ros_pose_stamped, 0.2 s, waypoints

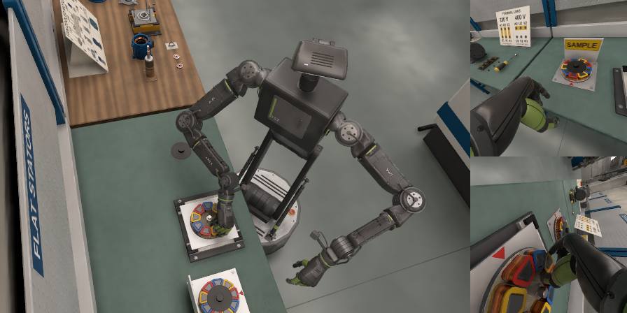R 504 -6 59, 48 -24 -84, 45 89 0, 23, tips 14 20 124, 15 71 126, 7 45 63, -10 43 56, -22 42 51. L 496 331 142, 5 -42 -90, -99 -10 0, 29, tips 15 -16 125, 15 -77 125, 6 -43 74, -10 -40 66, -21 -39 60. Base. Camera 1048 243 1551, -50 -22 -84, -57 81 12
right_pose: {position: {x: 0.5042, y: -0.0060, z: 0.0586}, orientation: {x: 0.221, y: 0.934, z: -0.066, w: 0.274}}
right_gripper: {position: 0.0227}
right_thumb: {thumb_x: 0.0144, thumb_y: 0.0205, thumb_z: 0.1244}
right_index: {index_x: 0.0150, index_y: 0.0713, index_z: 0.1258}
right_middle: {middle_x: 0.0065, middle_y: 0.0451, middle_z: 0.0627}
right_ring: {ring_x: -0.0101, ring_y: 0.0432, ring_z: 0.0556}
right_little: {little_x: -0.0218, little_y: 0.0415, little_z: 0.0509}
left_pose: {position: {x: 0.4960, y: 0.3307, z: 0.1424}, orientation: {x: 0.724, y: -0.655, z: 0.163, w: 0.145}}
left_gripper: {position: 0.0290}
left_thumb: {thumb_x: 0.0151, thumb_y: -0.0162, thumb_z: 0.1246}
left_index: {index_x: 0.0146, index_y: -0.0772, index_z: 0.1254}
left_middle: {middle_x: 0.0065, middle_y: -0.0432, middle_z: 0.0739}
left_ring: {ring_x: -0.0101, ring_y: -0.0401, ring_z: 0.0659}
left_little: {little_x: -0.0212, little_y: -0.0389, little_z: 0.0597}
base: {forward: 0.0000, left: 0.0000, turn_left: 0.000}

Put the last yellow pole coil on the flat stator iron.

right_pose: {position: {x: 0.5041, y: -0.0077, z: 0.0734}, orientation: {x: 0.221, y: 0.934, z: -0.065, w: 0.275}}
right_gripper: {position: 0.0273}
right_thumb: {thumb_x: 0.0144, thumb_y: 0.0165, thumb_z: 0.1244}
right_index: {index_x: 0.0150, index_y: 0.0753, index_z: 0.1258}
right_middle: {middle_x: 0.0065, middle_y: 0.0450, middle_z: 0.0631}
right_ring: {ring_x: -0.0103, ring_y: 0.0435, ring_z: 0.0553}
right_little: {little_x: -0.0214, little_y: 0.0415, little_z: 0.0509}
left_pose: {position: {x: 0.4960, y: 0.3304, z: 0.1426}, orientation: {x: 0.724, y: -0.655, z: 0.163, w: 0.145}}
left_gripper: {position: 0.0289}
left_thumb: {thumb_x: 0.0151, thumb_y: -0.0163, thumb_z: 0.1246}
left_index: {index_x: 0.0146, index_y: -0.0770, index_z: 0.1254}
left_middle: {middle_x: 0.0065, middle_y: -0.0434, middle_z: 0.0737}
left_ring: {ring_x: -0.0102, ring_y: -0.0399, ring_z: 0.0655}
left_little: {little_x: -0.0209, little_y: -0.0388, little_z: 0.0598}
base: {forward: 0.0001, left: -0.0001, turn_left: 0.000}
